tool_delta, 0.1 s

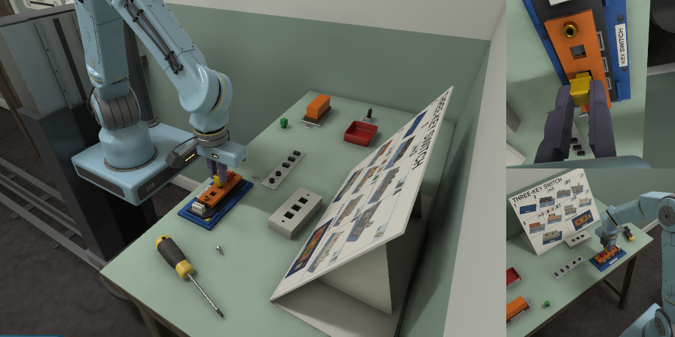R -93 440 562, 1 100 -1, -84 1 54, 15. Camera 513, -1 61 80, 100 2 0

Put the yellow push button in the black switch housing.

R498501503501500500496
